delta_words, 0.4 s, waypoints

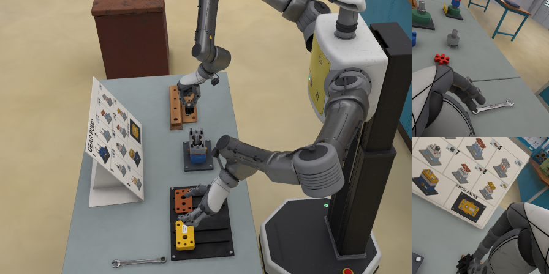R -103 1127 1468, -4 100 1, -100 -4 7, 1, tips 16 38 134, 17 61 135, 7 49 68, -11 47 60. L -97 1122 950, -78 59 23, 13 -21 97, 67, tips 12 -9 134, 26 -93 136, 6 -92 135, -11 -44 71. Base. Camera 1279, -2 66 75, 100 3 0

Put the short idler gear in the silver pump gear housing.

R right 26 up 3 near 105 ccw 5 tipright 1 close 1t501511497i502490496m500500501r500500500 L right 0 open 1t500500500i500501499m500500500r500500500 B500500500
